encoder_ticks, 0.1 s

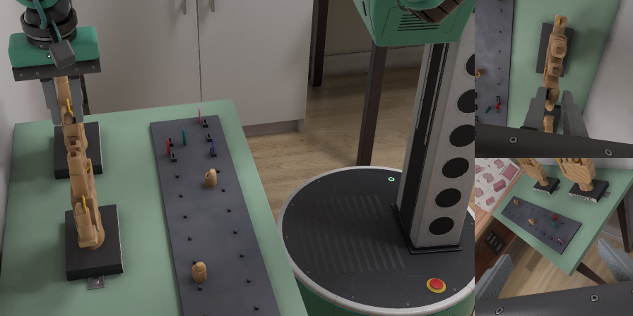R joints 89 44 -74 134 -104 50 -125, 457 8 261, 31 77 -55, 75 -56 -36, 110. L joints -48 137 34 65 127 -83 -79, 680 501 242, 0 0 -100, 99 11 0, 20. Torso joints 549. Base. Camera 515 1314 787, -7 -78 -62, -100 9 0
3063,2552,1205,3569,860,2613,622,110,1498,3609,2432,2783,3497,1108,1144,20,549,0,0,2048

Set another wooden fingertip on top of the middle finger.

3062,2552,1204,3569,859,2613,622,110,1503,3609,2431,2785,3494,1109,1146,26,549,0,0,2048
